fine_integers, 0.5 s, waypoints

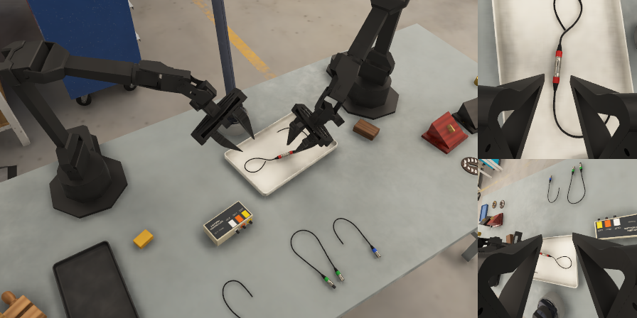R 265 -79 226, 43 52 -74, 26 -86 -45, 38. L 186 118 35, -4 -49 -87, -99 -10 11, 33. Camera 843 -341 938, -58 25 -77, 39 92 0
26523,-7913,22630,-25206,-1884,-6732,3842,18570,11790,3538,20214,-17773,4231,3273

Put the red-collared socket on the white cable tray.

26524,-7903,22636,-25206,-1884,-6732,3842,18602,12912,10847,20027,-17653,4203,3847
